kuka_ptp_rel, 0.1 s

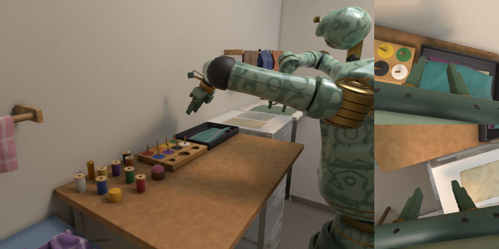R joints 132 55 -102 136 -110 103 -43, 389 -204 1003, 15 1 -99, 99 -1 15, 55. L joints 117 23 -101 87 -132 85 45, 663 95 1011, 57 0 -82, 2 -100 1, 41. Torso joints 242. Base. Camera 49 958 1238, 58 -77 -26, -80 -59 -1

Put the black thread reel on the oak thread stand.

R: PTP_REL {A1 0.04, A2 0.20, A3 -0.01, A4 0.14, A5 0.06, A6 0.06, A7 -0.11}
L: PTP_REL {A1 0.01, A2 0.16, A3 -0.02, A4 0.29, A5 -0.12, A6 -0.30, A7 -0.39}
